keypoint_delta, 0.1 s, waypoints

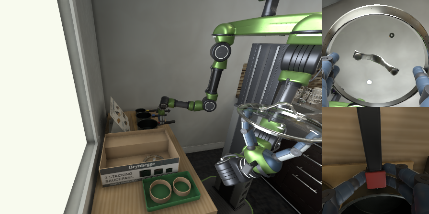R 17 669 1166, -3 100 -5, 34 -3 -94, 24, tips 0 -20 144, 12 20 146, -12 21 146. L 293 178 321, 0 -100 0, 61 0 -79, 122, tips 0 72 147, 12 -67 149, -12 -68 149. Base. Camera 768, 1 40 92, 100 -3 0

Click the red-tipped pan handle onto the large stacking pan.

R500508499506499488497500515t500523490i500476489m500478491 L501499500502499496496500503t500527484i500477489m500477489 B500500500
